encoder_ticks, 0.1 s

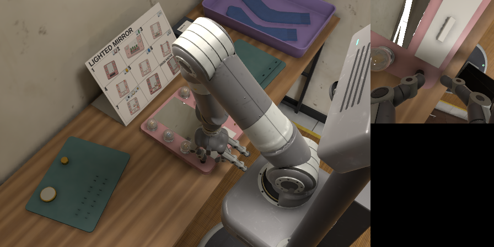R joints -22 36 -33 146 70 21 65, 344 -55 59, -2 -1 -100, -87 -49 3, 27, tips 0 -25 173, 30 125 157, 0 25 178, -30 124 157. Torso joints 804. Base. Camera -56 546 1270, 38 -44 -81, -76 -65 0
1792,2452,1675,3706,2848,2286,2788,27,0,-25,173,30,125,157,0,25,178,-30,124,157,804,0,0,2048

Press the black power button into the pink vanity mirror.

1785,2473,1675,3698,2840,2289,2805,31,0,-29,176,30,124,157,0,25,178,-30,124,157,803,0,0,2048
